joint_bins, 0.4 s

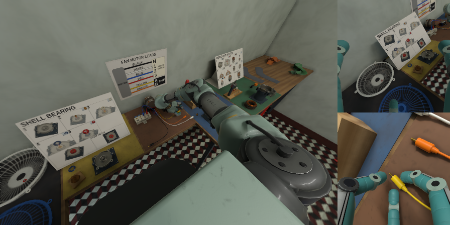R joints 76 29 -121 59 89 -91 -18, 571 -448 20, 3 -67 -74, -3 74 -67, 27, tips 0 -21 146, 18 10 147, -19 11 146. L joints -31 45 79 110 -89 101 -152, 283 510 375, 80 -54 -25, -50 -84 21, 142, tips 0 82 147, 71 -41 147, -71 -41 147. Torso joints 443. Base. Head -33 48. Camera 91 -42 675, 57 -37 -74, -54 -84 0

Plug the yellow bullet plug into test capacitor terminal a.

124 126 129 121 126 132 124 49 128 128 128 129 129 129 127 129 129 129 128 127 130 127 127 130 255 128 128 128 128 128 128 128 128 128 128 128 128 128 128 128
